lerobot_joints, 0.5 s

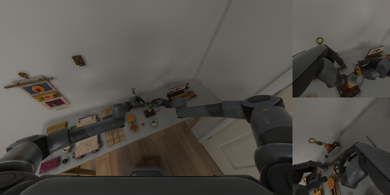R joints 61 52 -106 87 42 16 137, 567 -36 121, -21 94 -25, 83 3 -56, 0, tips 18 39 108, 24 50 109, 6 44 65, -13 42 58. L joints 26 48 -65 103 -7 -28 124, 558 27 140, 14 -71 -69, -98 -19 -1, 9, tips 17 -29 124, 25 -64 125, 6 -43 75, -13 -40 67. Torso joints 758. Base. Head 0 50. Camera 127 0 728, 64 0 -77, 0 -100 0
{"right_j1.pos": 61.0, "right_j2.pos": 51.9, "right_j3.pos": -106.2, "right_j4.pos": 87.3, "right_j5.pos": 42.3, "right_j6.pos": 16.0, "right_j7.pos": 136.7, "right_grip.pos": 0, "right_thumb_x.pos": 17.5, "right_thumb_y.pos": 38.9, "right_thumb_z.pos": 107.7, "right_index_x.pos": 24.2, "right_index_y.pos": 50.4, "right_index_z.pos": 108.8, "right_middle_x.pos": 5.6, "right_middle_y.pos": 44.0, "right_middle_z.pos": 65.4, "right_ring_x.pos": -13.4, "right_ring_y.pos": 42.0, "right_ring_z.pos": 57.9, "left_j1.pos": 26.3, "left_j2.pos": 48.4, "left_j3.pos": -65.2, "left_j4.pos": 103.2, "left_j5.pos": -6.8, "left_j6.pos": -28.4, "left_j7.pos": 123.6, "left_grip.pos": 9, "left_thumb_x.pos": 16.6, "left_thumb_y.pos": -28.6, "left_thumb_z.pos": 123.6, "left_index_x.pos": 25.0, "left_index_y.pos": -63.9, "left_index_z.pos": 125.0, "left_middle_x.pos": 5.6, "left_middle_y.pos": -43.4, "left_middle_z.pos": 75.1, "left_ring_x.pos": -13.1, "left_ring_y.pos": -40.3, "left_ring_z.pos": 66.7, "t1.pos": 757.7, "forward.pos": 0.0, "left.pos": 0.0, "turn_left.pos": 0.0, "pan.pos": 0.0, "tilt.pos": 49.9}

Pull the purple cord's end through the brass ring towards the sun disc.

{"right_j1.pos": 61.0, "right_j2.pos": 51.9, "right_j3.pos": -106.2, "right_j4.pos": 87.2, "right_j5.pos": 42.2, "right_j6.pos": 16.1, "right_j7.pos": 136.7, "right_grip.pos": 0, "right_thumb_x.pos": 17.8, "right_thumb_y.pos": 43.0, "right_thumb_z.pos": 105.9, "right_index_x.pos": 24.2, "right_index_y.pos": 46.5, "right_index_z.pos": 106.3, "right_middle_x.pos": 5.6, "right_middle_y.pos": 44.0, "right_middle_z.pos": 65.3, "right_ring_x.pos": -13.3, "right_ring_y.pos": 42.0, "right_ring_z.pos": 57.8, "left_j1.pos": 26.8, "left_j2.pos": 47.1, "left_j3.pos": -65.7, "left_j4.pos": 103.9, "left_j5.pos": -4.3, "left_j6.pos": -32.7, "left_j7.pos": 124.7, "left_grip.pos": 9, "left_thumb_x.pos": 16.7, "left_thumb_y.pos": -28.6, "left_thumb_z.pos": 123.7, "left_index_x.pos": 25.0, "left_index_y.pos": -64.6, "left_index_z.pos": 124.9, "left_middle_x.pos": 5.6, "left_middle_y.pos": -43.4, "left_middle_z.pos": 75.2, "left_ring_x.pos": -13.1, "left_ring_y.pos": -40.3, "left_ring_z.pos": 67.1, "t1.pos": 757.7, "forward.pos": 0.0, "left.pos": 0.0, "turn_left.pos": 0.0, "pan.pos": 0.1, "tilt.pos": 49.8}
